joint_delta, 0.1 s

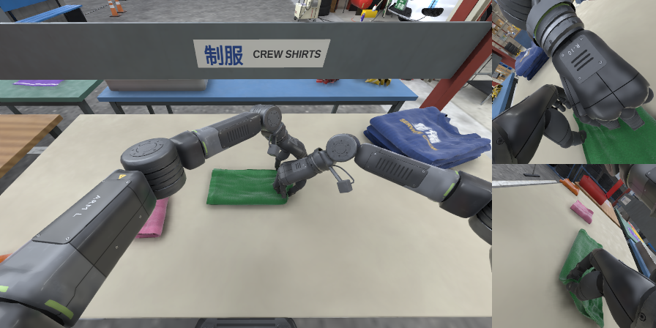R joints 69 49 -79 99 104 -56 -52, 437 -127 837, 0 7 -100, 0 100 7, 2, tips 14 35 125, 21 51 126, 7 53 125, -12 47 121, -28 49 109. L joints 80 -5 -83 47 98 -60 -45, 532 -150 847, 0 4 -100, 0 100 4, 56, tips 15 -11 124, 21 -82 125, 4 -82 126, -13 -82 122, -28 -84 109. Torso joints 268. Base. Head 0 45. Camera 104 -2 1356, 66 0 -75, 0 -100 0

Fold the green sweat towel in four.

R500500500500501500500498t507546473i497473486m499487493r500500500l500501500 L514505481507523505503501t500500500i500499500m500500500r500501500l500501500 B500500500
